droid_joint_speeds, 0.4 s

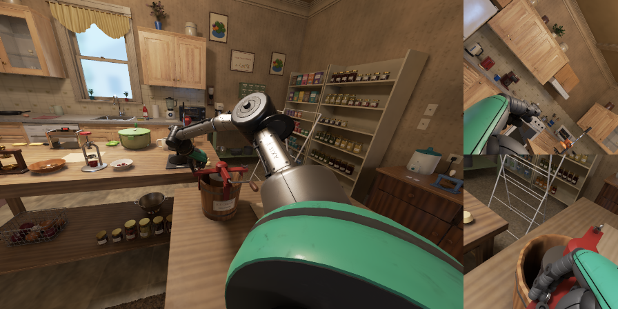R joints -42 136 16 71 90 -73 135, 545 -583 1059, 31 -15 -94, -42 -91 1, 13, tips 0 32 123, 23 58 125, 9 64 127, -10 41 61, -22 40 56. L joints 17 -5 13 135 13 -45 67, 530 255 1244, 83 -54 9, -51 -82 -25, 96, tips 15 12 123, 21 -106 124, 4 -106 125, -13 -107 122, -28 -104 102. Torso joints 283. Base. Head -60 18. Camera 81 -81 1387, 45 -82 -35, -86 -50 7

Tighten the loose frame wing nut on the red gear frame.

[-0.03, -0.01, 0.06, -0.02, -0.04, -0.05, 0.02, 1.00, 0.000, 0.000, 0.000, 0.000, 0.000, 0.000, 0.000, 0.000, 0.000, 0.000, 0.000, 0.000, 0.002, 0.001, 0.002, 0.00, 0.00, 0.00, 0.00, 0.01, 0.00, 0.00, 0.00, 0.000, 0.000, 0.000, 0.000, 0.000, 0.000, 0.000, 0.000, 0.000, 0.000, 0.000, 0.000, 0.000, 0.000, 0.000, 0.001, 0.000, 0.000, 0.000, 0.00, 0.00]
